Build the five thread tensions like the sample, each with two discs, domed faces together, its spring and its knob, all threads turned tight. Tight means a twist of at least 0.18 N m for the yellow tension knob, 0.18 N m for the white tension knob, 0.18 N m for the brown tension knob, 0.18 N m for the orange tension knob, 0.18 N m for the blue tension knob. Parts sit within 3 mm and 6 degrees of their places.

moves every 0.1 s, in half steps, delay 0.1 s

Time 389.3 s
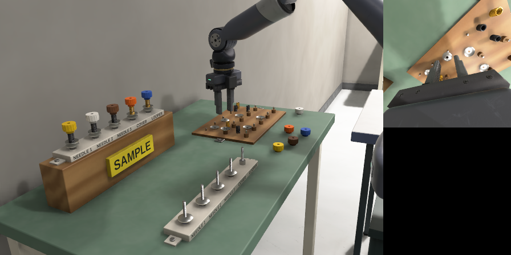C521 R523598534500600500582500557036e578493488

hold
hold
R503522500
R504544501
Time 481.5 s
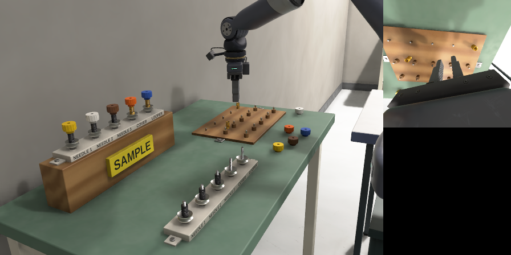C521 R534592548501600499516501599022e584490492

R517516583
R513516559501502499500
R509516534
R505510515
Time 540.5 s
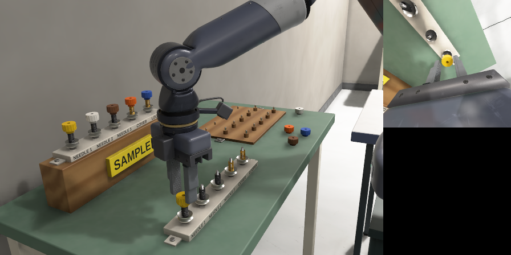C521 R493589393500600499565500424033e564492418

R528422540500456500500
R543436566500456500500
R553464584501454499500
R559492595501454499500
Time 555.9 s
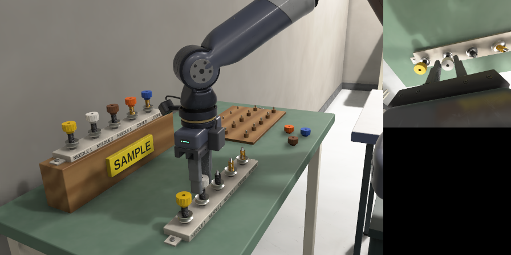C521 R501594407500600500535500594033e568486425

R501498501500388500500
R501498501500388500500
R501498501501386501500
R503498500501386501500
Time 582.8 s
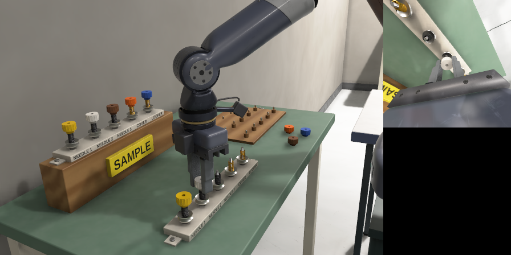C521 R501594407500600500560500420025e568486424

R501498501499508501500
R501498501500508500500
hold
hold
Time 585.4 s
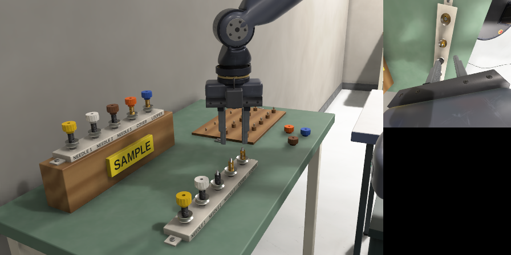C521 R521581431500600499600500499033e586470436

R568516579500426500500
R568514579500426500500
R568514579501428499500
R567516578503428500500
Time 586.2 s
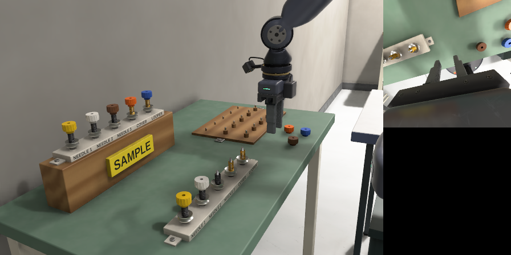C521 R550588464500600500548500588033e600463449

R565520576501426499500
R557526568500426500500
R545532554500432500500
R531532535501446499500
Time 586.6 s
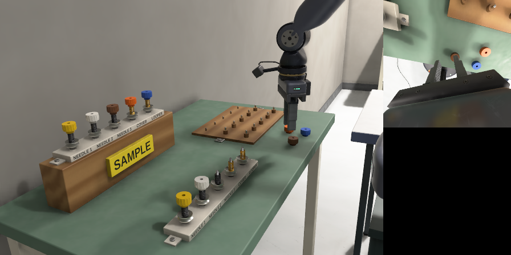C521 R562593480500600499496501600033e603463457

R516526518503464500500
R507516507503480500500
hold
hold
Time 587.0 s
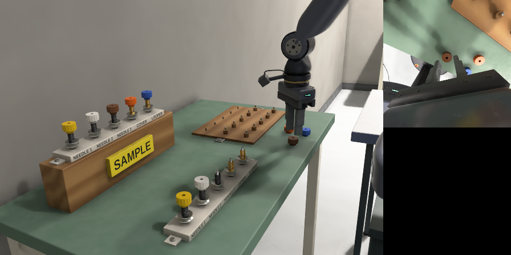C521 R566598483500600500473500596033e601465461

hold
R500530500
R500556500
R500550500
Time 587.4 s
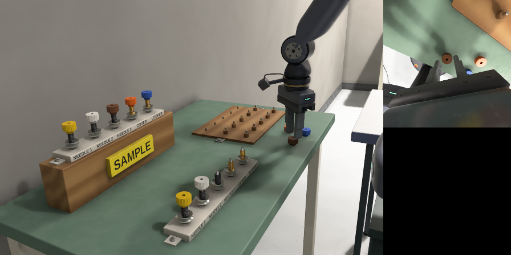C521 R566602483500600500473500596033e599466463

R500524500
hold
R500502500500500500486
hold
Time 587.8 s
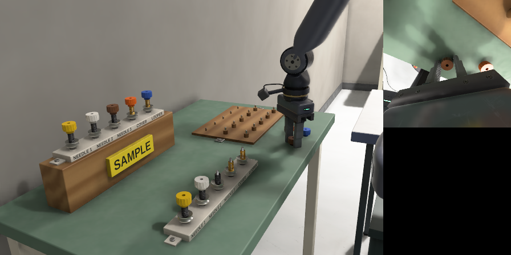C521 R565607483500600500473500596033e593470466

hold
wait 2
R500502503501500501493
R500502503501500501504
hold
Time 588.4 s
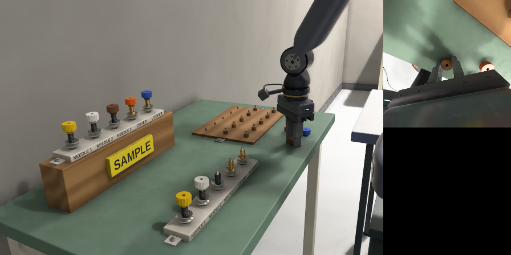C521 R565607483500600500473500596025e593470466

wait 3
R500494503
R497482500500494500500
R481468479500464500500
R459462456500430500500
R445464436500414500500
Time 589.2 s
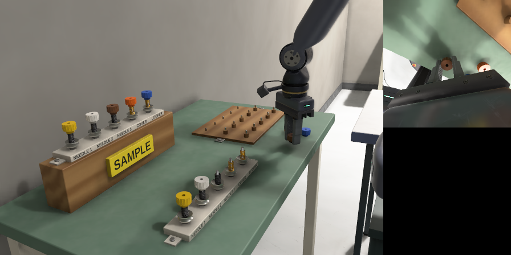C521 R564603481500600500462500593025e595468463

R436468428500410500500
R433470425500410500500
R432474424499410499500
R432474424497410500500
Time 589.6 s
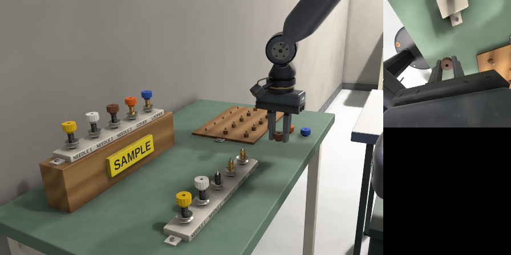C521 R550596467500600501413500550025e594466453

R433474425499412501500
R433474425499412501500
R433474425500412500500
R432474427500412500500
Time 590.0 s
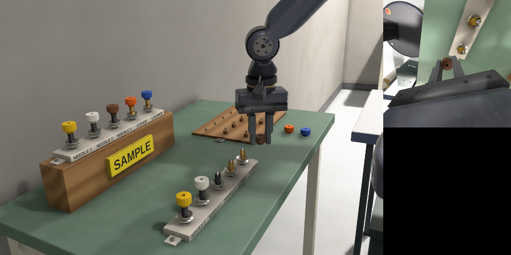C521 R535591450500600501401500485025e590467445

R432476427499410501500
R433478425499410501500
R433484425500410500500
R439500433500412500500
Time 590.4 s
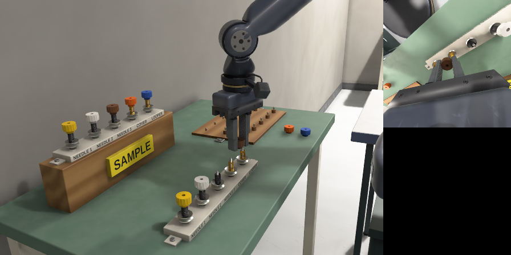C521 R520586434500600501432500427025e584471438

R451518447499414501500
R472528468499432501500
R490528488500456500500
R497516497500478500500
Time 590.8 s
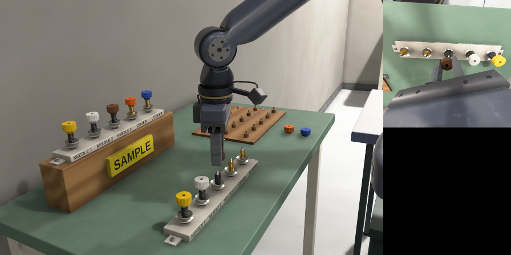C521 R510588422500600500485500401025e576477432

R500504500
R504498501499500501500
hold
hold
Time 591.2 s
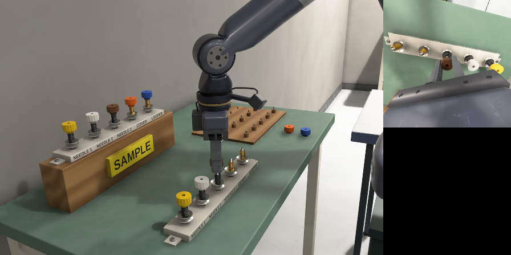C521 R509591421500600500495500400025e575478432

R501502501
R501506501
R501512501
R503514500
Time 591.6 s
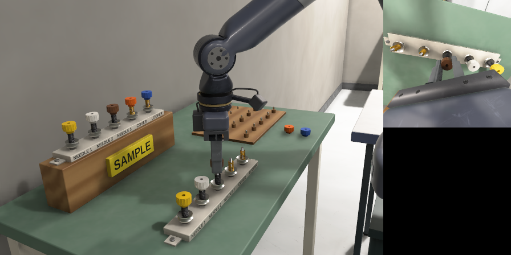C521 R509591422500600500495500400025e574479432

R503510500
hold
hold
R501502501500546500500
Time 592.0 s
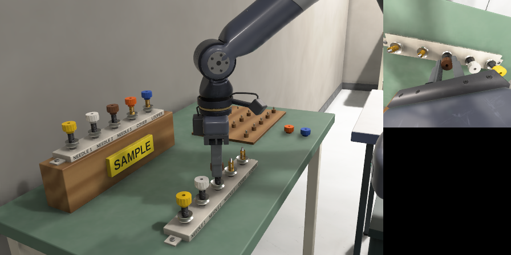C521 R509593421500600500495500400025e573479432

R501502501500594500500
R501502501500612500500
R501502501499612501500
R501502501499614501500
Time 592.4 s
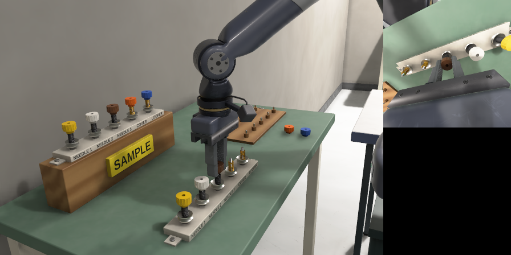C521 R510593421500600501436500423025e573480432

R501502501499614501500
R501502501499614501500
R501502501499614501500
R501500501499616501500
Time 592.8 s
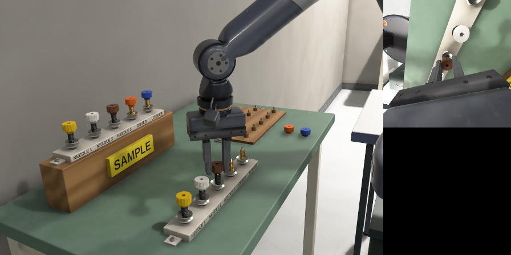C521 R510593422500600500400500496025e573480432

R501500501499614501500
R501500501499614501500
R501500501499612501500
R500500500499612501500
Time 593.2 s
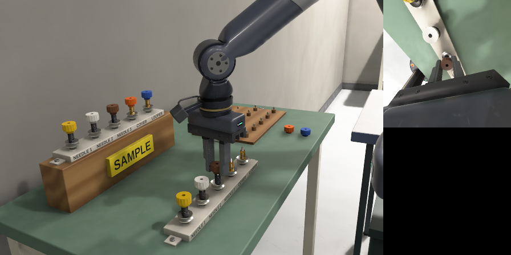C521 R510593421500600500430500572025e573480432

R500500500499614501500
R500500500499614501500
R501500501499614501500
R500500503499612501500
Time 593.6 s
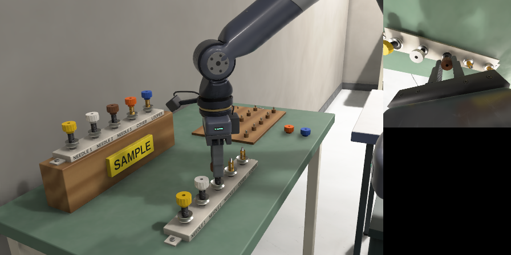C521 R510593421501600500506500600025e573480432

R500500503499614501500
R500500503499612501500
R500500503499612501500
R500500503499612501500
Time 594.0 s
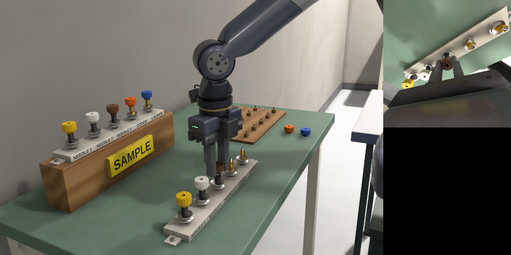C521 R510593421501600500578500562025e573480432

R500500503499612501500
R500500503499612501500
R500500503501614501500
R500500503501614501500
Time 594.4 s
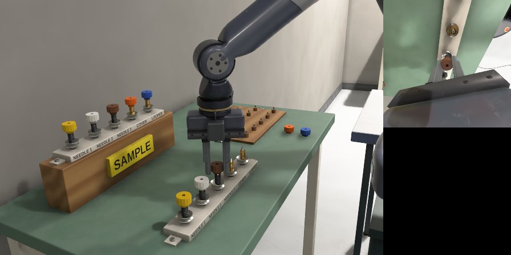C521 R510593421500600499599500483025e573480432

R500500503499612501500
R500500503500614500500
R503500503500606500500
R503500503501568501500
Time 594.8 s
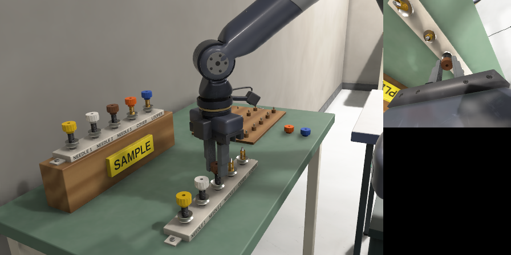C521 R509594421500600500554500416025e573480432

hold
R501500501500504500500
hold
hold
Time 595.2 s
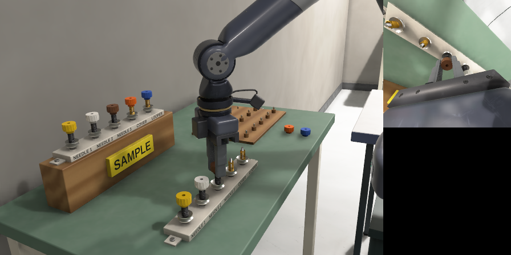C521 R509594421500600500536500407025e573480432

R503500503500498500510
R503500503500500500508
R501498501
hold
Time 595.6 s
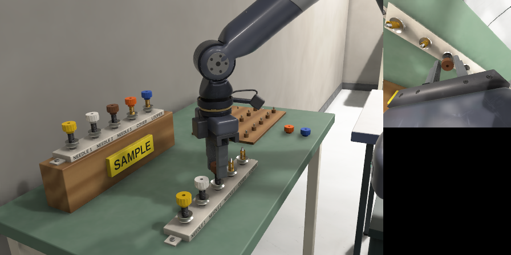C521 R510594422500600500536500407033e573480432

R500498500501492501500
R501498501501452501500
R503498500500410500500
R503498500500392500500
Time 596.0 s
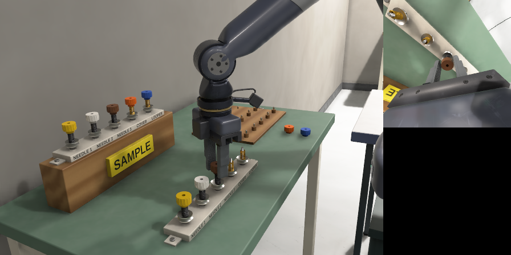C521 R509594422500600500557500418033e573480432

R501498501500388500500
R501498501500386500500
R501498501500388500500
R503498500500388500500
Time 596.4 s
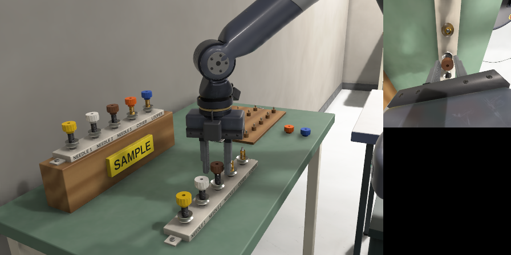C521 R509593421500600500599500486033e573479432

R503498500500388500500
R501498501500388500500
R501500501500388500500
R501500501500388500500
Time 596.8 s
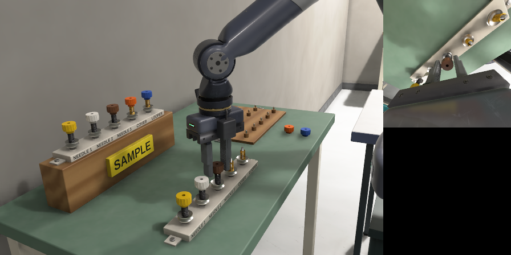C521 R509593421500600500577500564033e573479432

R501498501500386500500
R501498501501386501500
R503498500501388501500
R503498500500388500500
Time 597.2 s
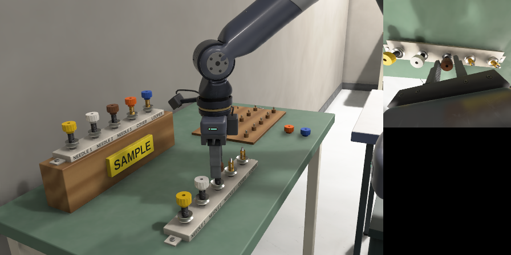C521 R509594422500600500503500600033e573480432

R501498501501388499500
R501498501500388500500
R503498500500388500500
R503498503500388500500
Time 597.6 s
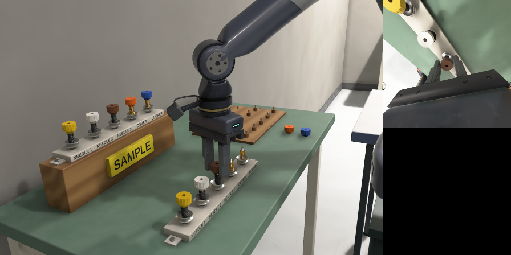C521 R509593421500600500428500569033e573480432

R501498501501388501500
R501498501501386501500
R503498500500388500500
R503498500500388500500
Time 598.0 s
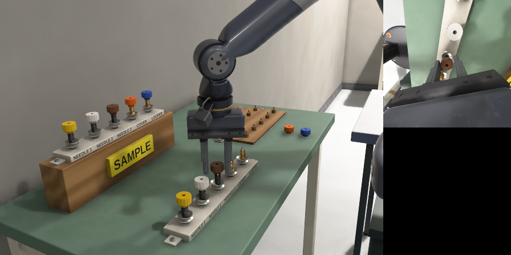C521 R509593422500600500400500492033e573479432

R501498501500396500500
R501498501500434500500
hold
hold
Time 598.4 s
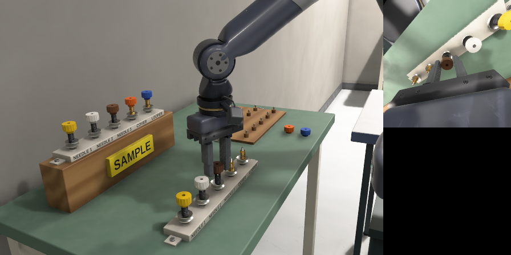C521 R509593422500600500422500437033e573479432

R501498501500500500486
hold
hold
R503500500
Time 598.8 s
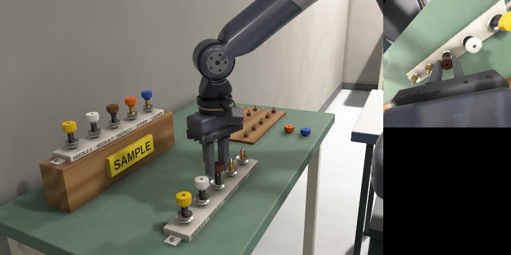C521 R509593422500600500422500437026e573479432

hold
R503500500500500500493
R503500500500500500504
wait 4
R503500500500546500500
R503500500500594500500
R503500500499612501500
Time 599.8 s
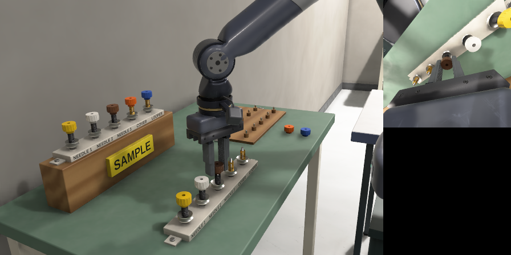C521 R509593422500600500415500448025e573480432

R503500500499612501500
R501500499500614500500
R500500500500614500500
R500500500499614501500
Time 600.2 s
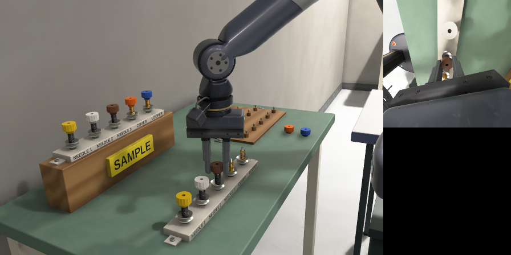C521 R510593422501600500404500527025e573480432

R500500500499614501500
R500500500499614501500
R500500500499612501500
R499500501500612500500
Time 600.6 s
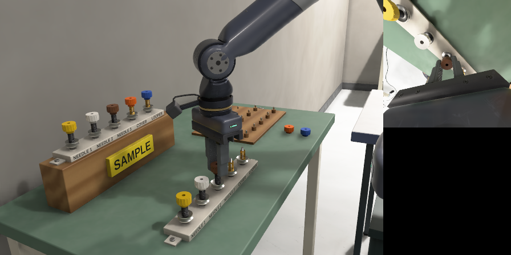C521 R510593422501600500456500590025e573479432

R499500501500614500500
R499500501500614503500
R499500501500612503500
R499500501499614501500
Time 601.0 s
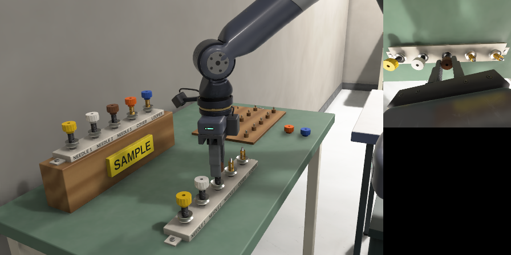C521 R510593421501600500537500593025e573480432

R500500503499612501500
R500500503500614500500
R500500503500612500500
R500500503500612503500
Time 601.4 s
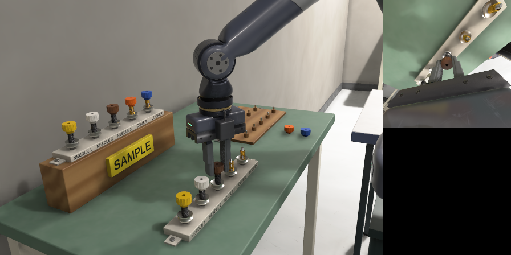C521 R510593421501600500594499535025e573480432

R502500504501612501500
R502500504500612500500
R502500504500614500500
R502500504500614500500
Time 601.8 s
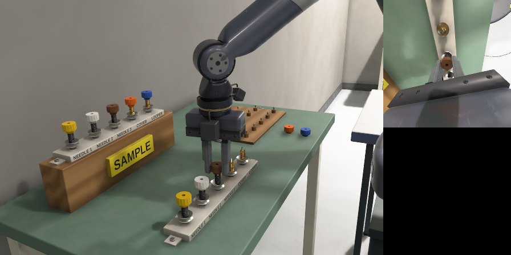C521 R509593421500600500589500454025e573480432

R502500504500604500500
R503500503500564500500
R503500503500524500500
hold
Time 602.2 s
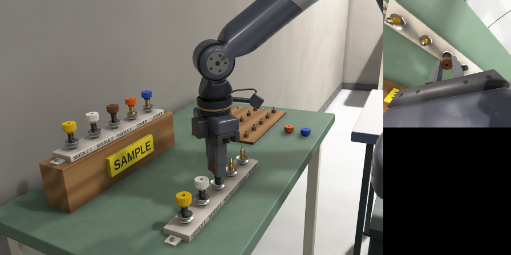C521 R509593421500600500538500408025e573480432

hold
R503500503500500500510
R503500503500500500508
hold
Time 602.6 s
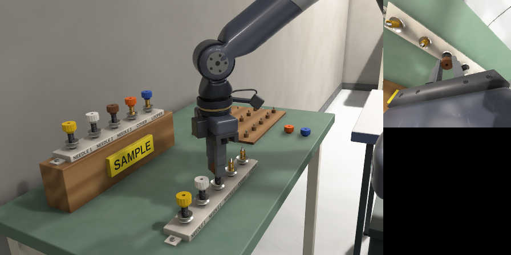C521 R509593421500600500536500407029e573480432

hold
R501498501500492500500
R501498501500452500500
R503498500500412500500
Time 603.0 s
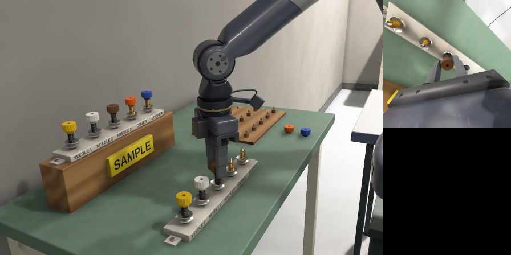C521 R509594422500600500538500407033e573480432

R503498500499392501500
R501498501499388501500
R501498501500386500500
R503498500501388501500
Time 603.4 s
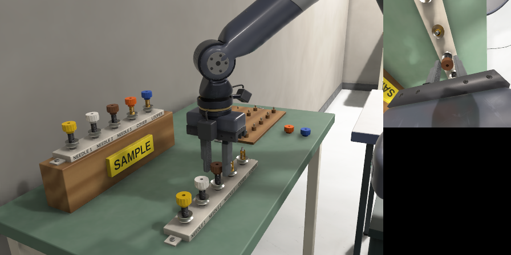C521 R510593422500600499590500457033e573480432

R503498500501388501500
R501498501500388500500
R501500501501388499500
R501500501500388500500
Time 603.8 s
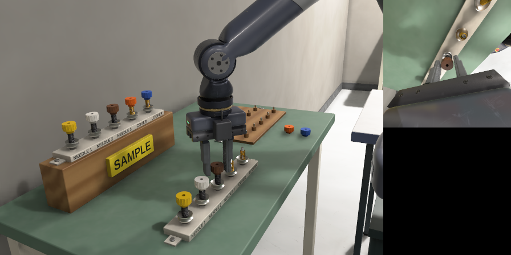C521 R510593421500600500593500538033e573479432

R503498500500388500500
R501498501500386500500
R501498501500386500500
R501498501500388500500
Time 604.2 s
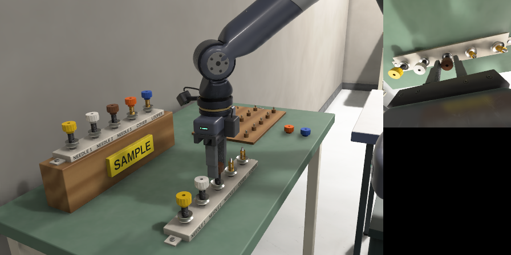C521 R510593421500600500534500594033e573480432

R503498500500388500500
R503498500501386501500
R501498501501388501500
R501498501500388500500
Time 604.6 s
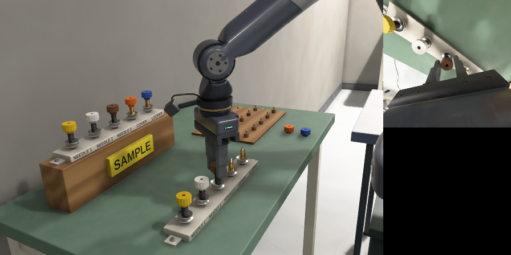C521 R510593421500600500453500588033e573480432

R501500501501388499500
R501500501500388500500
R503498500500388500500
R503498503501388501500
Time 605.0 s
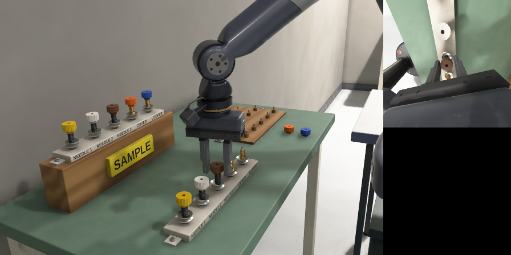C521 R509594421500600500403500524033e573480432

R501498501501388501500
R501498501500394500500
R503498500500434500500
R503498500500476500500
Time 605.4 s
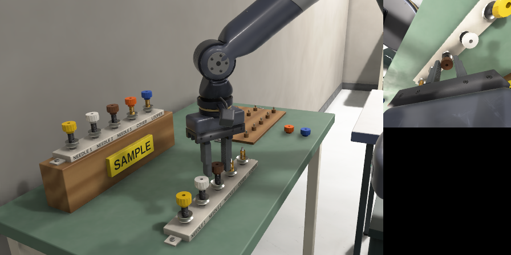C521 R509593422500600500416500445033e573480432

hold
R501500501500500500486
hold
R501498501
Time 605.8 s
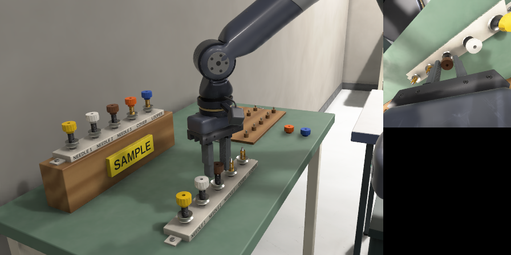C521 R510593421500600500423500437033e573480432

hold
hold
R501498501500500500493
R501498501500500500504
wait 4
R501498501500548500500
R501498501500594500500
